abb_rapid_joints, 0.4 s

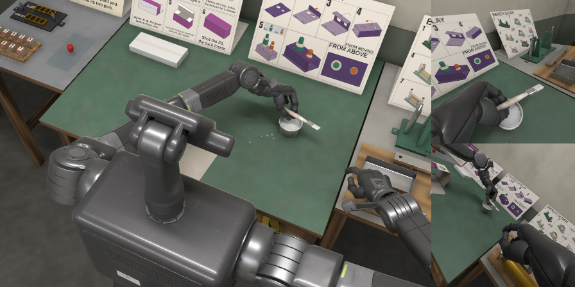R joints 6 98 -27 126 65 -19 27, 389 -320 937, 16 15 -98, 89 40 21, 0, tips 32 78 95, 29 110 121, 5 40 64, -10 38 59, -22 37 54. L joints 61 3 -49 47 67 -52 9, 621 -69 872, -21 -46 -86, -91 42 0, 0, tips 15 -42 123, 23 -54 125, 6 -54 124, -10 -42 60, -21 -40 55. Torso joints 310. Base. Camera -314 -233 1976, 54 24 -81, 42 -91 1
T_ROB_R: MoveAbsJ [5.9,97.6,-27.1,126.4,65.3,-19.2,26.5], vmax, fine, tool0;
T_ROB_R: g_MoveTo 0.0;
T_ROB_R: Set_thumb [32.3,78.0,94.6];
T_ROB_R: Set_index [28.6,109.5,121.4];
T_ROB_R: Set_middle [5.4,40.4,64.2];
T_ROB_R: Set_ring [-9.9,37.5,58.7];
T_ROB_R: Set_little [-22.3,37.1,54.1];
T_ROB_L: MoveAbsJ [60.6,3.0,-49.1,47.4,66.8,-52.2,9.0], vmax, fine, tool0;
T_ROB_L: g_MoveTo 0.0;
T_ROB_L: Set_thumb [15.3,-42.1,123.4];
T_ROB_L: Set_index [23.4,-53.7,125.0];
T_ROB_L: Set_middle [5.9,-53.7,124.2];
T_ROB_L: Set_ring [-10.1,-41.7,60.2];
T_ROB_L: Set_little [-21.2,-39.9,54.6];
Set_torso [310.3];
Set_base [0.0,0.0,0.0];

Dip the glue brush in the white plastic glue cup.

T_ROB_R: MoveAbsJ [5.9,97.6,-27.1,126.4,65.3,-19.1,26.5], vmax, fine, tool0;
T_ROB_R: Set_thumb [32.7,78.1,95.3];
T_ROB_R: Set_index [28.6,109.7,121.3];
T_ROB_R: Set_middle [5.4,40.4,64.1];
T_ROB_R: Set_ring [-9.8,37.9,59.1];
T_ROB_R: Set_little [-22.2,37.1,54.0];
T_ROB_L: MoveAbsJ [60.8,5.6,-46.9,46.2,69.6,-53.7,4.2], vmax, fine, tool0;
T_ROB_L: Set_thumb [15.4,-43.0,123.1];
T_ROB_L: Set_index [23.2,-52.8,124.7];
T_ROB_L: Set_middle [6.0,-53.6,124.2];
T_ROB_L: Set_ring [-10.2,-41.8,60.2];
T_ROB_L: Set_little [-20.9,-40.1,54.4];
Set_base [-0.1,0.2,0.0];
